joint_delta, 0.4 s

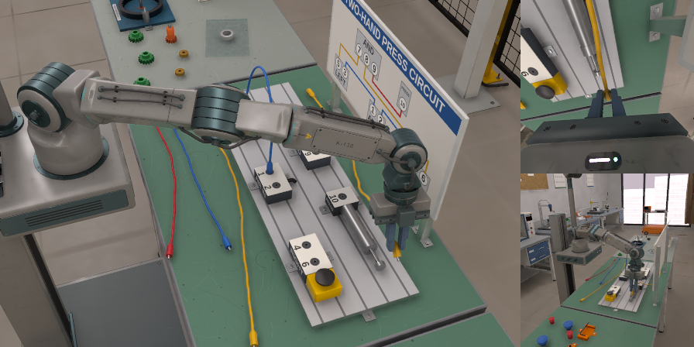R joints 44 75 39 40 -54 71 -94, 658 -426 916, -3 -23 -97, 99 -17 1, 14. Torso joints 588. Camera 132 -1070 1928, 23 66 -72, 94 -33 0

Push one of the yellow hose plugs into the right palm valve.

R541474527542581524622486
